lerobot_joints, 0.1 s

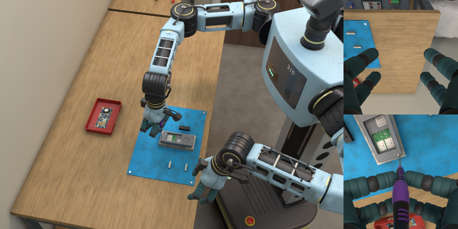R joints 88 21 -90 82 -93 89 -163, 519 -60 86, 2 0 -100, 74 68 1, 3, tips 18 -10 107, 19 9 108, -19 5 109, -19 -5 109. L joints 124 67 -116 118 97 -70 -70, 479 233 178, 31 -17 -94, 49 87 0, 58, tips 19 37 131, 19 -36 131, -19 -37 131, -19 36 131. Torso joints 653. Base. Camera 707 680 1135, -19 -59 -79, -95 31 0
{"right_j1.pos": 88.5, "right_j2.pos": 21.5, "right_j3.pos": -89.8, "right_j4.pos": 81.6, "right_j5.pos": -92.5, "right_j6.pos": 88.9, "right_j7.pos": -162.5, "right_grip.pos": 3, "right_thumb_x.pos": 18.2, "right_thumb_y.pos": -9.8, "right_thumb_z.pos": 107.0, "right_index_x.pos": 18.6, "right_index_y.pos": 9.4, "right_index_z.pos": 107.5, "right_middle_x.pos": -18.6, "right_middle_y.pos": 4.7, "right_middle_z.pos": 109.1, "right_ring_x.pos": -18.6, "right_ring_y.pos": -4.6, "right_ring_z.pos": 109.3, "left_j1.pos": 124.3, "left_j2.pos": 66.8, "left_j3.pos": -115.9, "left_j4.pos": 118.4, "left_j5.pos": 96.9, "left_j6.pos": -70.0, "left_j7.pos": -69.5, "left_grip.pos": 52, "left_thumb_x.pos": 18.6, "left_thumb_y.pos": 37.5, "left_thumb_z.pos": 131.4, "left_index_x.pos": 18.6, "left_index_y.pos": -36.4, "left_index_z.pos": 131.0, "left_middle_x.pos": -18.6, "left_middle_y.pos": -36.8, "left_middle_z.pos": 131.1, "left_ring_x.pos": -18.6, "left_ring_y.pos": 36.5, "left_ring_z.pos": 131.1, "t1.pos": 653.3, "forward.pos": 0.0, "left.pos": 0.0, "turn_left.pos": 0.0}

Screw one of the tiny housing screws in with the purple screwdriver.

{"right_j1.pos": 88.3, "right_j2.pos": 21.6, "right_j3.pos": -89.8, "right_j4.pos": 81.7, "right_j5.pos": -92.5, "right_j6.pos": 88.8, "right_j7.pos": -162.6, "right_grip.pos": 0, "right_thumb_x.pos": 17.4, "right_thumb_y.pos": 0.2, "right_thumb_z.pos": 99.3, "right_index_x.pos": 25.6, "right_index_y.pos": -5.7, "right_index_z.pos": 93.5, "right_middle_x.pos": -18.6, "right_middle_y.pos": -12.7, "right_middle_z.pos": 91.8, "right_ring_x.pos": -18.6, "right_ring_y.pos": 12.6, "right_ring_z.pos": 91.9, "left_j1.pos": 124.3, "left_j2.pos": 66.8, "left_j3.pos": -115.9, "left_j4.pos": 118.3, "left_j5.pos": 96.9, "left_j6.pos": -70.0, "left_j7.pos": -69.5, "left_grip.pos": 52, "left_thumb_x.pos": 18.5, "left_thumb_y.pos": 37.1, "left_thumb_z.pos": 131.6, "left_index_x.pos": 18.6, "left_index_y.pos": -36.8, "left_index_z.pos": 131.1, "left_middle_x.pos": -18.6, "left_middle_y.pos": -37.1, "left_middle_z.pos": 131.1, "left_ring_x.pos": -18.6, "left_ring_y.pos": 36.8, "left_ring_z.pos": 131.1, "t1.pos": 653.3, "forward.pos": 0.0, "left.pos": 0.0, "turn_left.pos": 0.0}
